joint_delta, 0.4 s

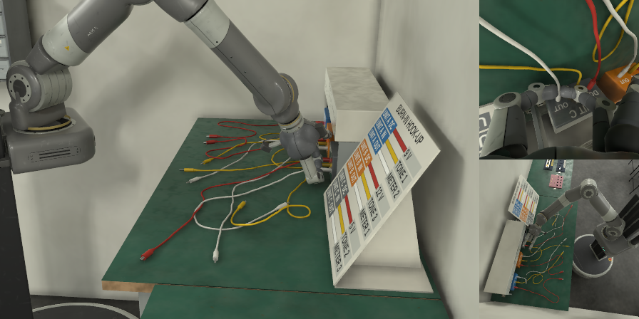R joints 53 44 26 99 17 18 -113, 686 -286 21, 55 8 -83, 50 76 41, 0, tips 0 -13 156, 30 126 155, 0 10 159, -30 123 158. Torso joints 677. Base. Camera -121 -1391 560, 43 83 -35, 89 -46 0

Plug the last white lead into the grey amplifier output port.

R499501498495497502500500t500515491i500500500m500475483r500503497 B500500500
